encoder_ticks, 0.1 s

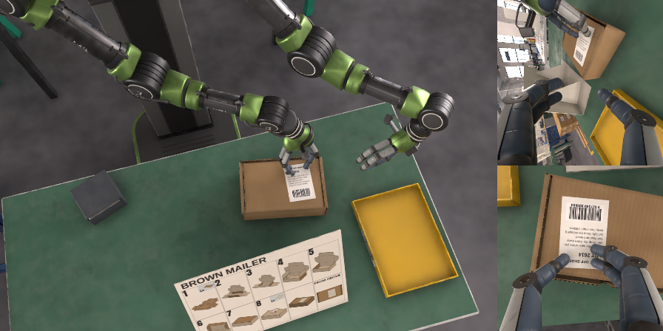R joints -59 35 55 5 -50 135, 468 344 892, 39 -6 -92, 5 -100 9, 30, tips 0 -24 146, 12 23 147, -12 23 147. L joints 46 41 52 17 -104 -123, 538 515 972, 17 -85 -50, -10 49 -87, 53, tips 0 35 146, 12 -35 147, -12 -34 146. Torso joints 684. Base. Camera 940 129 2210, -36 5 -93, 25 97 -4
1375,2447,2675,2109,1482,3587,30,0,-24,146,12,23,147,-12,23,147,2576,2514,2638,2237,865,650,53,0,35,146,12,-35,147,-12,-34,146,684,0,0,2048

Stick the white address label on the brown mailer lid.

1373,2446,2668,2111,1483,3588,33,0,-26,146,12,23,147,-12,24,147,2576,2515,2636,2237,865,650,52,0,35,146,12,-35,147,-12,-34,146,684,0,0,2048
